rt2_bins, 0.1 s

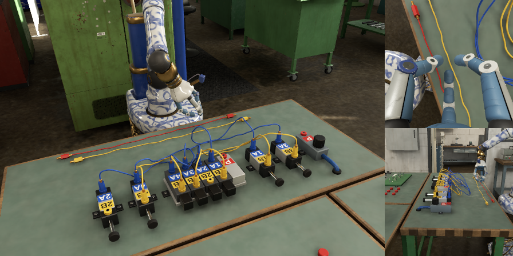R 388 44 105, 4 51 -86, 63 -68 -37, 22, tips 0 -19 147, 17 9 147, -17 10 147. Base. Camera 1383 -368 701, -79 31 -53, 39 92 -3

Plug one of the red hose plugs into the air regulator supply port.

0 121 142 124 134 139 116 214 128 128 128 128 128 128 128 128 128 128 128 128
